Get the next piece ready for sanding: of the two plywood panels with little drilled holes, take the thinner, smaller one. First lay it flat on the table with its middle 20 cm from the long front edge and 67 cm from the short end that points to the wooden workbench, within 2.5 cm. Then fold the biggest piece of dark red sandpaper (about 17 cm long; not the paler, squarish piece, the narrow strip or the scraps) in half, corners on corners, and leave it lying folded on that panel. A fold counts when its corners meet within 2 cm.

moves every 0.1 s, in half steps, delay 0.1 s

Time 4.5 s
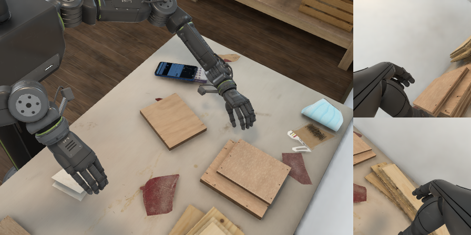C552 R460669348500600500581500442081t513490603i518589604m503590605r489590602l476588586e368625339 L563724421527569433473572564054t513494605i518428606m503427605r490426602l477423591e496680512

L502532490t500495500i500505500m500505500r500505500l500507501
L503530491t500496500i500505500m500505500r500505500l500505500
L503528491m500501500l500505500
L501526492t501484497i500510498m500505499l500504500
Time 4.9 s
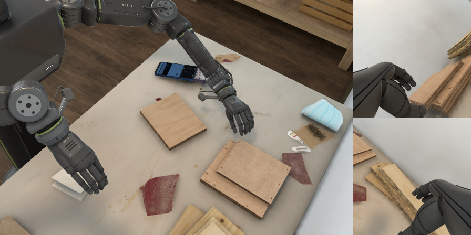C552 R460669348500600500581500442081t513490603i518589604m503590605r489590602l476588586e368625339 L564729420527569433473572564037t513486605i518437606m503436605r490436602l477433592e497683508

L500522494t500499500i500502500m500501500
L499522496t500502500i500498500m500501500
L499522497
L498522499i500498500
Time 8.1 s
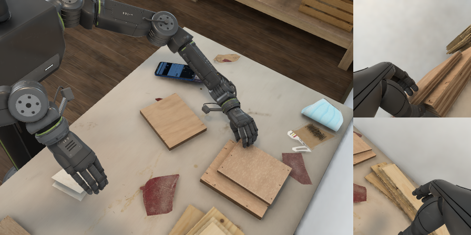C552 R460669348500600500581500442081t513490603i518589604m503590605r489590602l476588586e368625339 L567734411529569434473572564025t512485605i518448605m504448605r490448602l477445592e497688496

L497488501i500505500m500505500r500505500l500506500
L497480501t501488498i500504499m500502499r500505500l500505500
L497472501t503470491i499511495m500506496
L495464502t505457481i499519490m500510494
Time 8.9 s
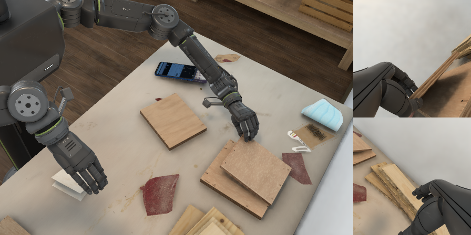C552 R460669347500600500581500442081t513490603i518589604m503590605r489590602l476588586e368625339 L568725411529568433474573563010t515473603i517450605m502451605r489455602l476454592e498684499

L489434517514500507500i499528485
L487424519516500508500t501467482r501502499
L487420519517500506500
L489420519515500505500t502466481i498524486m496514492
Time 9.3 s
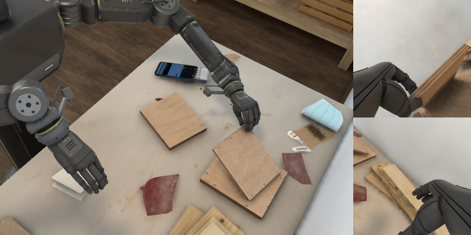C552 R460669348500600500581500442081t513490603i518589604m503590605r489590602l476588586e368625339 L567716414528572436472569566008t514473603i518453605m508453605r490462599l476456592e499675505

L489428517513502505500
L491440514511502506500
L492462510t507465481i498522488
L496480505
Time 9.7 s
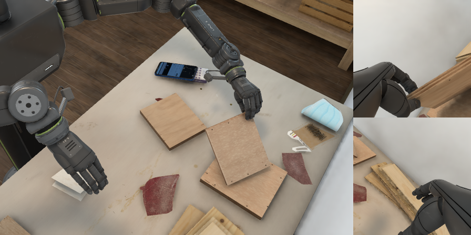C552 R460669348500600500581500442081t513490603i518589604m503590605r489590602l476588586e368625339 L565703417525578442470563572006t509473603i518455604m507454604r491461599l476456592e498663509

Lt508468483i498520489
Lt507475489i499516491m497511494r499498501
Lt507476490i499515492m497510494
Lm498510495
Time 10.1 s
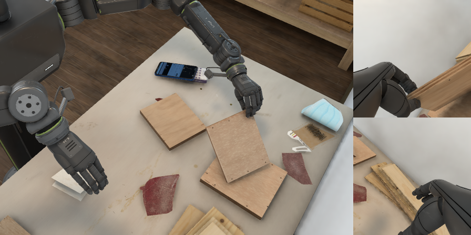C552 R460669348500600500581500442081t513490603i518589604m503590605r489590602l476588586e368625339 L565702417524579443469562572007t510473603i517455605m504454604r490460600l476456592e498660509

R496496501 L496494501i501517491m501508496
R496488501e503492499 L496486499e502484494
R496476501e503478499 L497474501e502472494
R498462499e503464499 L498460499e503458492
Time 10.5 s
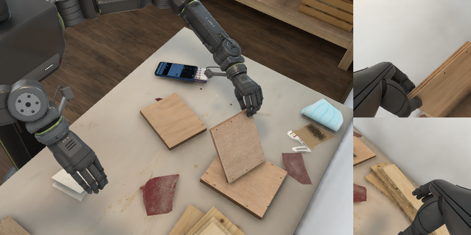C552 R460668348500600500581500442081t513490603i518589604m503590605r489590602l476588586e367625339 L565702417524579443469562572006t513473603i516454605m504455604r490460600l476456592e498659509

R498450499e504454499 L497448501e501450496
R497438501e504446501 L496436501t503475489i500519490m499508495r500501500e501442496
R497434501e504444501 L496432501t504471486i500521489m499510495e501438498
R497438501e502444501 L496434501t505469484i499521488m500510494r500502500e501440496
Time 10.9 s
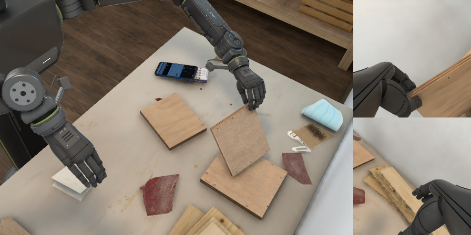C552 R460659348500600500581500442081t513490603i518589604m503590605r489590602l476588586e367618339 L565693417524579443469562572006t512473603i517455605m503454604r490460600l476456592e498651509

R496442501e502446501 L497440501t506468483i498521488e501444496
R496444501e502446501 L497442501t506466482i498522487m503511494r501502499e501448496
R496444501e502448501 L497442501m502512493r501500500e501448496
R497448501e504450499 L497444501t506467482e501450496
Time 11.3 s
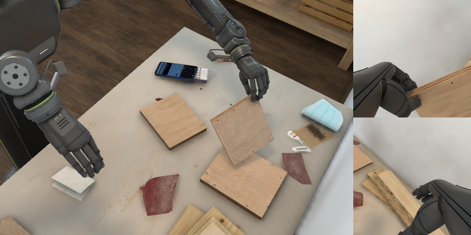C552 R460649348500600500581500442081t513490603i518589604m503590605r489590602l476588586e367608340 L565683417524579443469562572006t512472603i518455605m504453605r490462600l476456592e498641509

R497450501e504450499 L496448501i498523486m500515491r500501500e502450494
R498448499e504450499 L496446501e502450494
R498450499e503450499 L496448499e501452496
R496448501e503448499 L497446501e501450496
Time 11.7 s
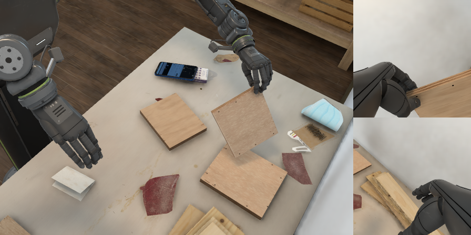C552 R460641348500600500581500442081t513490603i518589604m503590605r489590602l476588586e367600340 L565674417524579443469562572006t510472602i518455605m502452605r491463600l476456592e498633509

R496446501e503446499 L497444501t509468482r500499501e501448496
R496442501e502444501 L497440501e501444496
R497442501e504446501 L496440501e501446496
R497446501e504448499 L496444501r499498500e501448496
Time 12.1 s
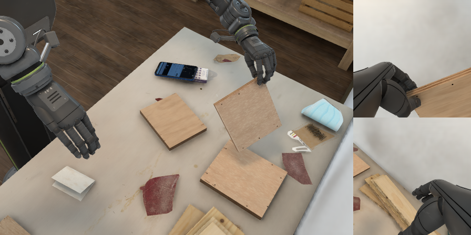C552 R460633348500600500581500442081t513490603i518589604m503590605r489590602l476588586e367591340 L565666417524579443469562572006t511472602i518454605m502453605r491462601l476456592e498624509

R497448501e504448499 L496446501e501450496
R496450501e503448499 L497448501e502450494
R496456501e503450499 L497454501t508468483r500501499e502454494
R496466501e503458497 L496464501e502464494
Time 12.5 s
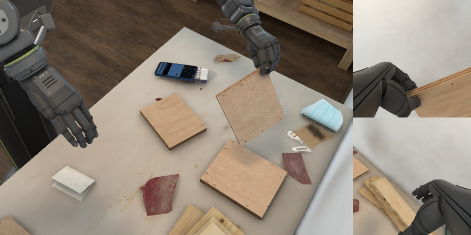C552 R460623348500600500581500442081t513490603i518589604m503590605r489590602l476588586e367582340 L565657417524579443469562572006t511472602i518454605m502453605r490460601l476456592e498615509

R496480499 L496478501r501503499
R498490499
hold
Lr500499501
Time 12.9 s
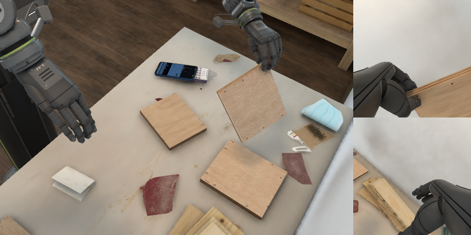C552 R460620347500600500581500442081t513490603i518589604m503590605r489590602l476588586e367576339 L565653417524579443469562572006t512472603i518454605m502453605r491463600l476456592e498610509

hold
hold
L470502494500502500500
L443512486500504500500
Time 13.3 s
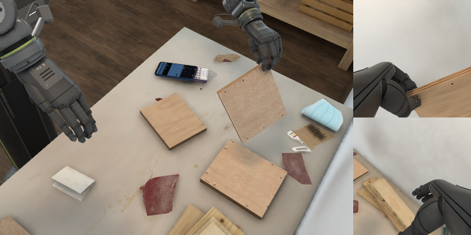C552 R460620348500600500581500442081t513490603i518589604m503590605r489590602l476588586e368576339 L565653417524579443469562572006t512472603i518454605m502453605r490462600l476456592e498610509

R496498501 L418522479500506500500
L404526478500506500500
L400528477500508500500
L396530475500508500500
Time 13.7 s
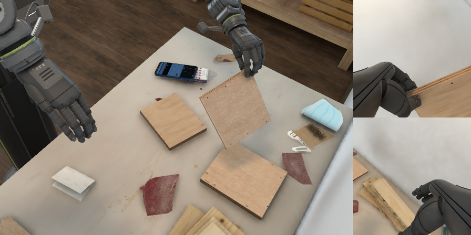C552 R460620348500600500581500442081t513490603i518589604m503590605r489590602l476588586e367576339 L552657414523579443471561574006t512472603i518454605m502453605r490462601l476456592e497613514

L397530473500510500500
L397530473499510502500
L398530476499508502500
L396530475499508502500
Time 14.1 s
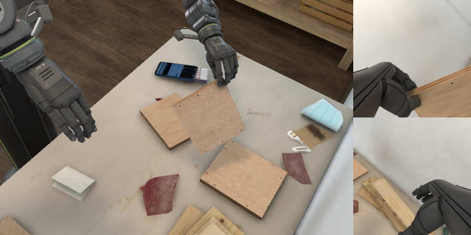C552 R460620348500600500581500442081t513490603i518589604m503590605r489590602l476588586e367576339 L535663410520579443475561575006t512472603i518454605m502453605r490462601l476456592e495622519

L398530476500508500500i498524485r500499500
L398528476500510500500
L398528476500508500500
L399530474500508500500t507468483m502515491r500501499
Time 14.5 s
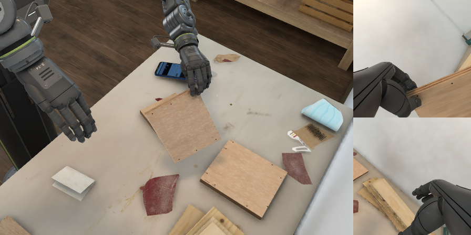C552 R460620348500600500581500442081t513490603i518589604m503590605r489590602l476588586e368576339 L520668407518580442478560577006t512472603i518455605m502453605r490461600l476456592e492633522

L397530473500508500500
L397530473499510502500
L396530475499510502500
L398530476499508502500e493542478
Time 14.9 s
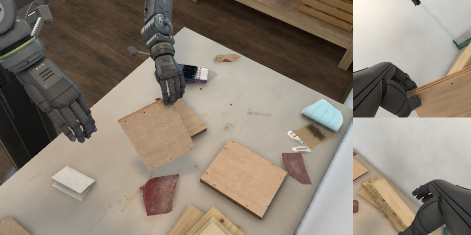C552 R460620347500600500581500442081t513490603i518589604m503590605r489590602l476588586e368576339 L501674402514580442482560578006t512472603i518455605m503453605r490462600l476456592e490642520

L398530476501508503500e492544474
L400530477502508501500e490546469
L410530478502508501500e487548472
L426530482500506500500e485546476
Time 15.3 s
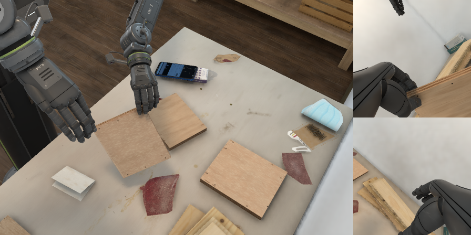C552 R460620347500600500581500442081t513490603i518589604m503590605r489590602l476588586e368576339 L485679398511581442485559579006t512472603i518455605m503453605r490462600l476456592e488650517

L449532488
L468534495
L485536499500502500500
L495538502
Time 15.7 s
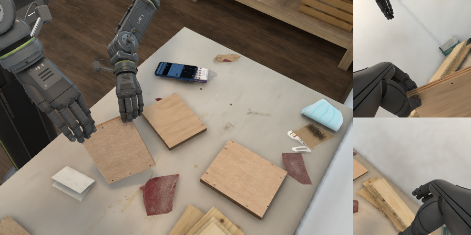C552 R460620347500600500581500442081t513490603i518589604m503590605r489590602l476588586e368577339 L476685396510581442486559580006t512472603i518455605m503453605r490462600l476456592e486657513

L498536512498502499500
L498534525496500501500
L496536547494500500500
L493540568492500499500
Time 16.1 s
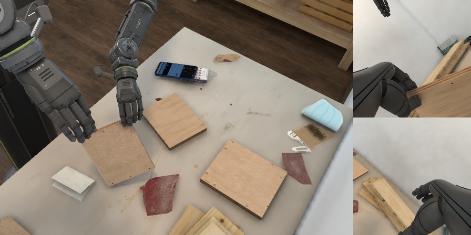C552 R460620347500600500581500442081t513490603i518589604m503590605r489590602l476588586e368576339 L476691398510580441487560579006t512472603i518455605m503453605r490462600l476456592e482661515

L486546580490500498500t507469484i498525484m501515490
L477552583488500498500
L469560580488500498500
L463564574490500498500
